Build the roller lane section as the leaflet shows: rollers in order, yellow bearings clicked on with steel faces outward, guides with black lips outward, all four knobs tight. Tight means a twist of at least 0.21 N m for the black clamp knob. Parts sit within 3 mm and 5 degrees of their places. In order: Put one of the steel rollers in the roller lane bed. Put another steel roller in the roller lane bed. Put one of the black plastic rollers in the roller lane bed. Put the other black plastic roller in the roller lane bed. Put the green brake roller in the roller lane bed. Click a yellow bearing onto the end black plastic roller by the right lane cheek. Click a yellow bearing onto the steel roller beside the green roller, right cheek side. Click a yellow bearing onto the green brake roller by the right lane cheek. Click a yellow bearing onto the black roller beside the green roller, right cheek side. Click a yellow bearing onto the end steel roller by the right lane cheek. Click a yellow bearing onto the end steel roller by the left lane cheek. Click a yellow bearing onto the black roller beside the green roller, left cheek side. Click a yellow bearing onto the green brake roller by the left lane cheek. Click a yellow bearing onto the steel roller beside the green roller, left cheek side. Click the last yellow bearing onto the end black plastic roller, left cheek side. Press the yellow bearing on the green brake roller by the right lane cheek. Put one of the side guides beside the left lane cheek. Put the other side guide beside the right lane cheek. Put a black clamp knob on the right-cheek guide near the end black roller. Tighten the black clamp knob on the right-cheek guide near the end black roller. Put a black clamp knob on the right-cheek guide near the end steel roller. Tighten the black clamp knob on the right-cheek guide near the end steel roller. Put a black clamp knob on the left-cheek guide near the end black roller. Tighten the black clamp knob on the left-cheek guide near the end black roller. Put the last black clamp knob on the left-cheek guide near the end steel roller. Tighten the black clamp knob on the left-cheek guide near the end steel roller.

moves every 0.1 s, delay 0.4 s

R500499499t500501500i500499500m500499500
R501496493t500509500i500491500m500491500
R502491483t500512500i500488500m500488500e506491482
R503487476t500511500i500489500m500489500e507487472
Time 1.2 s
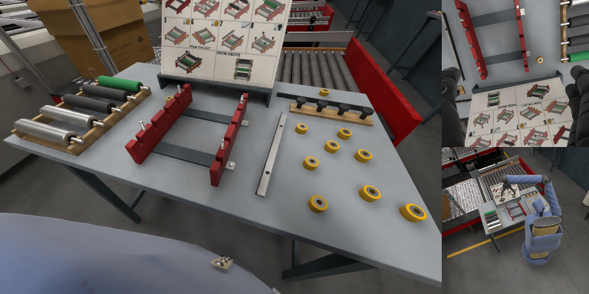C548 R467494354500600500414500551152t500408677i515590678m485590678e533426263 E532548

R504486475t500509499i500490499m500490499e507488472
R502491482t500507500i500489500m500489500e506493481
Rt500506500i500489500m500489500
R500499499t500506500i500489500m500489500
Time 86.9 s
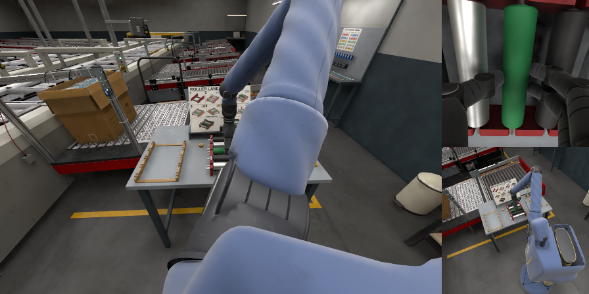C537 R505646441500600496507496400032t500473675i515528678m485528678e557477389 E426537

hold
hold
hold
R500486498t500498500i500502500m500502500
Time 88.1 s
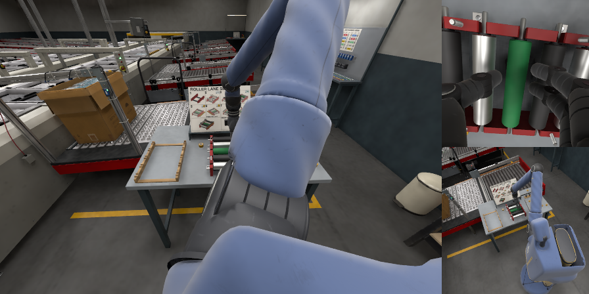C537 R517635443509600500513499401040t500469676i515532678m485532678e555468383 E426537

R564498508502490483500
R564499508501490483500
R564499508501491483500
R565500508501491483500
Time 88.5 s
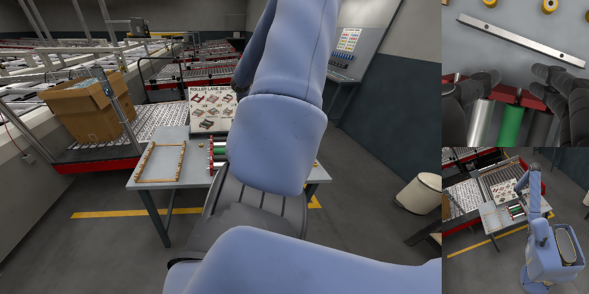C537 R544635447529596507526499404042t500467676i515532678m485532678e548463381 E426537

R565500508501491483500
R565502508500492483500
R564505508500493483500
R557516507500494485500
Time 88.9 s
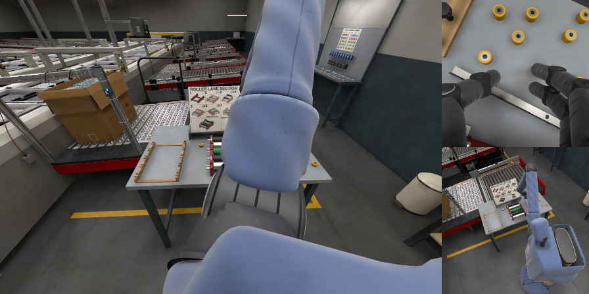C537 R572634452549586513538492408042t500467676i515532678m485532678e540464385 E426537

R548526506500494487500
R532530503500496490500
R517526501500497494500
R506514499
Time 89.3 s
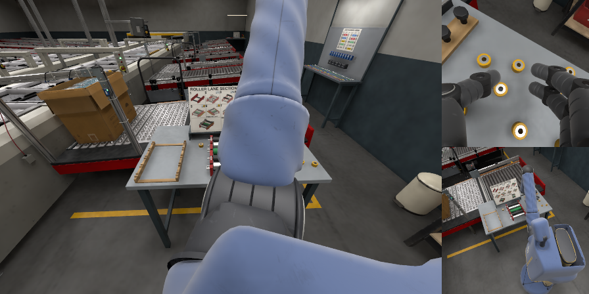C537 R599636457566573519545482413042t500467676i515532678m485532678e534472394 E426537

hold
R500498498501500499500
R500499499
hold
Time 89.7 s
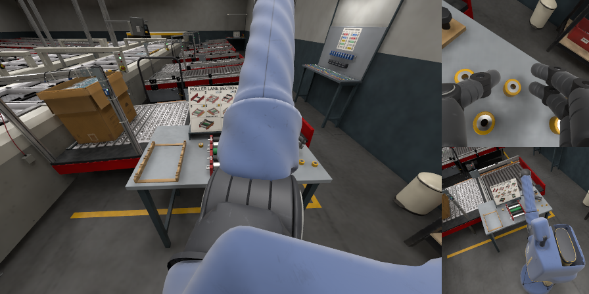C537 R611648458573565522548476415042t500467676i515532678m485532678e533487403 E426537

hold
hold
hold
R500499499
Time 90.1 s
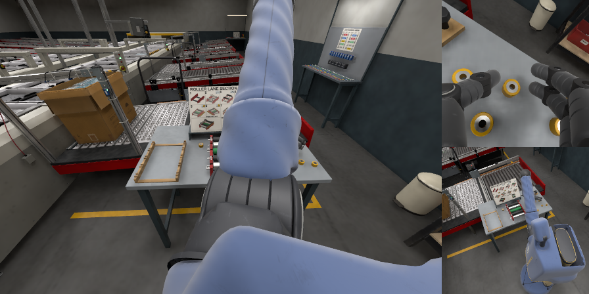C537 R611648458573564523547476415042t500467676i515532678m485532678e533489405 E426537

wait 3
R502507498t500502500i500499500m500499500
R504516497t500506499i500496499m500496499
R504520498t500502500i500499500m500498500
R503517499t500499500m500500501
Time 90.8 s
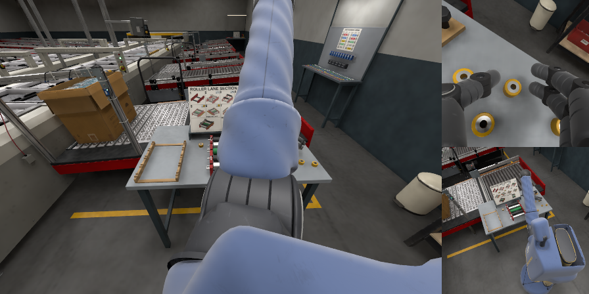C537 R611648459573564523547476415042t500467676i515532678m485532678e533489405 E426537

R501509499m500502501
Rm500501500
R500501498t500503501i500496501m500494500
Rt500503501
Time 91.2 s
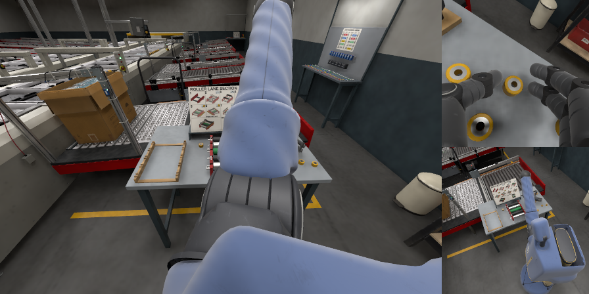C537 R612654458573564522547476415036t500470676i515530677m485530678e534494408 E426537

Ri500495500
Rt500504501i500494500m500495500
Rt500502500i500497499m500497499
Rt500512496i500490497m500490497
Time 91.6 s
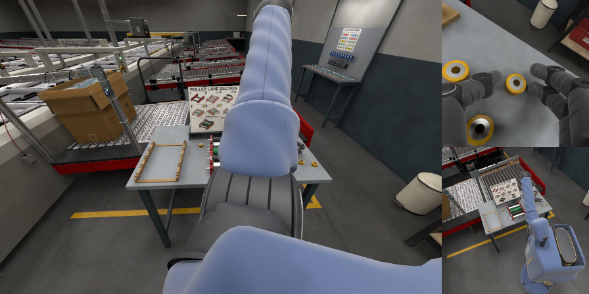C537 R613656459573564523547476415037t500470676i515530678m485530678e534497409 E426537

Rt500520492i500485495m500483494
Rt500521491i500484494m500482493
Rt500518493i500489497m500481494
Rt500514495i500497499m500483495
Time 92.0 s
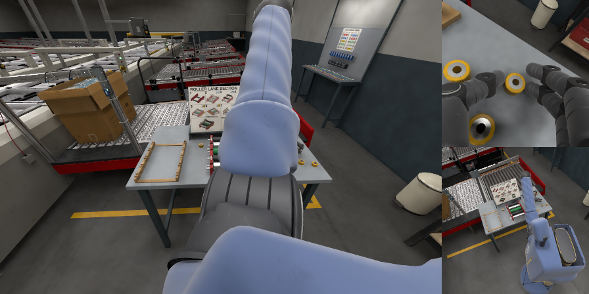C537 R613657459573564523547477415028t500474677i515524678m485525679e534496409 E426537

Rt500510497i500503502m500484496
Rt500506498i500506502m500486496
Rt500503499i500507503m500489497
R501493499500500502500t500510496i500501500m500482494
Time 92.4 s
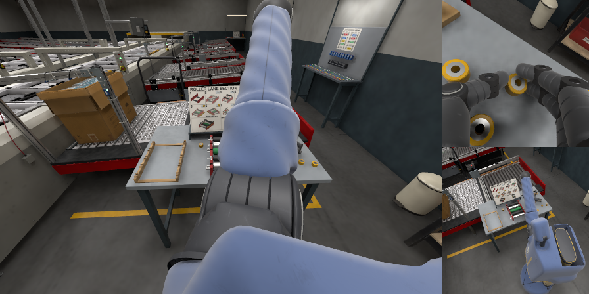C537 R613657458573564523547476415014t500480674i515508673m485525678e534497409 E426537

R501482499500500505500t500519492i500492497m500476491
R495472501501500511500t500518493i500492497m500478492
R482470503502499518500t500520491i500492497m500476491
R472474506502498523500t500516493i500499499m500477492
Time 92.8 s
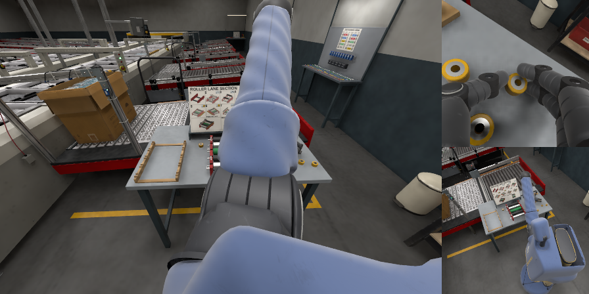C537 R613657458573564523547476415017t500479675i515512675m485525678e534497409 E426537

R466484509501498525500t500519492i500498499m500475491
R463493511500498526500t500521491i500497499m500473490e538481472
R463498511500499526500t500523490m500471489
R463498510500499527500t500524489i500495498m500469488
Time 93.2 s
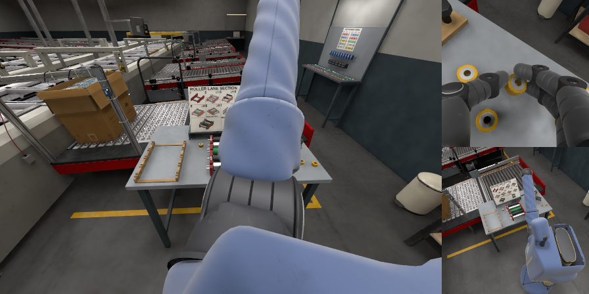C537 R609648459563574524551484415013t500480675i515506672m485525678e536482400 E426537

R463497509500499527500t500522490i500497499m500469488
R464498509499499527500t500520492i500499500m500472490
R464499509498499527500t500517493i500502502m500473491
R464499510498498527500t500515494i500504502m500475491
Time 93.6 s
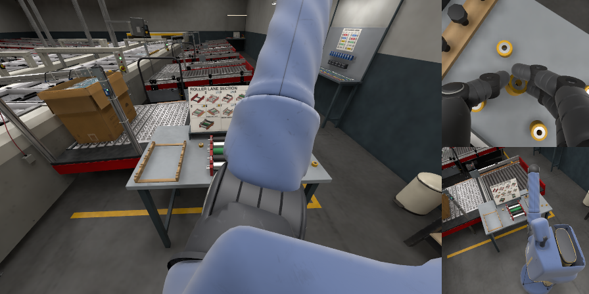C537 R593645463532591525555504416011t500481675i515503671m485526679e550470387 E426537

R463499511498498526500t500513495i500505502m500476492
R462500510497499526500t500511496i500506502m500478493
R461500510497499526500t500509497i500505502m500479493e533540506
R460502510497499525500t500509497i500504502e516540518
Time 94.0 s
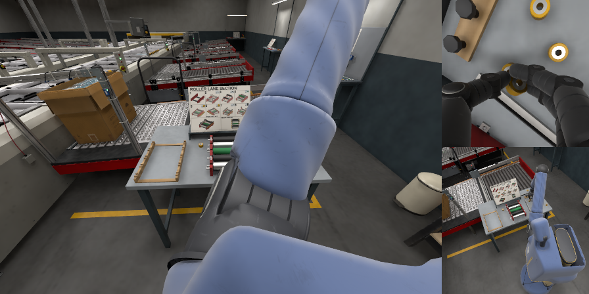C537 R577644467496597524550523417009t500482675i515501671m485527679e568472379 E426537

R458505511496498524500m500478492e508545526
R461508509496498520500t500509496m500480493e507545524
R470509504498499514500i500502500m500482494e509538517
R480507499499500508500t500509496m500481494
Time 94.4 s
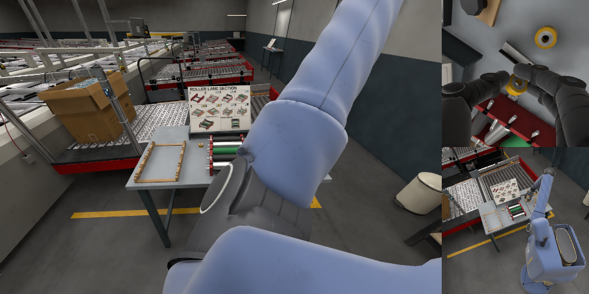C537 R560644472460590519541536416013t500481676i515507673m485526679e584483376 E426537

R490502497500500504500t500509497i500502501m500482495
Rt500507498i500503501m500484495
Rt500507498m500485495
Rt500507498i500503501m500486495
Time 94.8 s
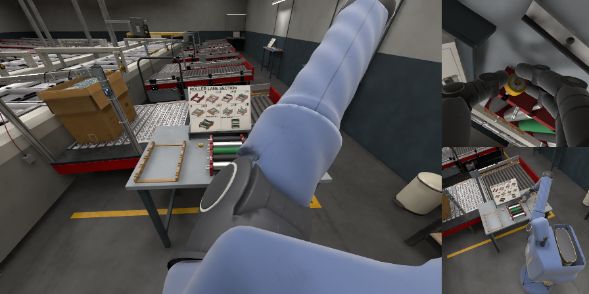C537 R544648475437576514532542415015t500479676i515509674m485525679e586497383 E426537

R499500500
Rm500487496
R499499500
hold
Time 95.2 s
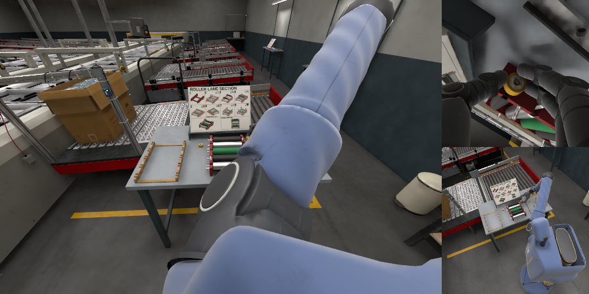C537 R542648475434574514530543415017t500478677i515512675m485524679e587499384 E426537

hold
R499499499
R499500498500500499500
R498500498501500498500
R498499498
R498499498
